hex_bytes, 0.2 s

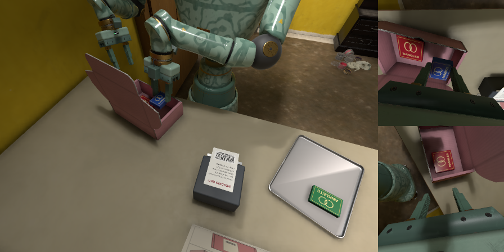R -272 417 616, 17 90 -40, -60 -23 -76, 56. L -110 438 456, -13 97 -22, 82 -2 -57, 47. Base. Camera 546, -3 81 59, 100 3 0

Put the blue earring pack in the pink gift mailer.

8008008008008008007D27FC76C80081B801859954800800800
